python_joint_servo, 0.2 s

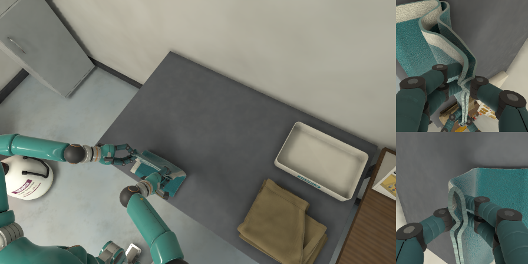R joints 138 57 -104 113 71 -66 -87, 579 -86 158, 59 -1 -81, -81 1 -59, 0, tips 0 -9 146, 12 4 147, -12 4 147. L joints 128 77 -101 118 -105 35 73, 572 95 159, 52 -47 -71, 81 0 59, 0, tips 0 7 146, 12 -7 148, -12 -5 147. Torso joints 395. Base. Camera 499 -410 1170, 28 29 -92, 53 -84 -10
right.servo_j([2.407, 0.995, -1.824, 1.979, 1.245, -1.149, -1.516])
right.gripper.move(0.000)
right.move_thumb(0.000, -0.009, 0.146)
right.move_index(0.012, 0.004, 0.147)
right.move_middle(-0.012, 0.004, 0.147)
left.servo_j([2.229, 1.336, -1.760, 2.068, -1.838, 0.603, 1.281])
left.gripper.move(0.000)
left.move_thumb(0.000, 0.007, 0.146)
left.move_index(0.012, -0.007, 0.148)
left.move_middle(-0.012, -0.005, 0.147)
torso.move(0.395)
base.move(0.000, 0.000, 0.000)

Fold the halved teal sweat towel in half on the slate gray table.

right.servo_j([2.423, 0.992, -1.801, 1.893, 1.379, -1.157, -1.646])
right.move_thumb(0.000, 0.022, 0.126)
right.move_index(0.012, -0.019, 0.133)
right.move_middle(-0.012, -0.022, 0.132)
left.servo_j([2.291, 1.316, -1.777, 1.986, -1.598, 0.634, 1.117])
left.move_thumb(0.000, -0.025, 0.125)
left.move_index(0.012, 0.019, 0.133)
left.move_middle(-0.012, 0.020, 0.132)
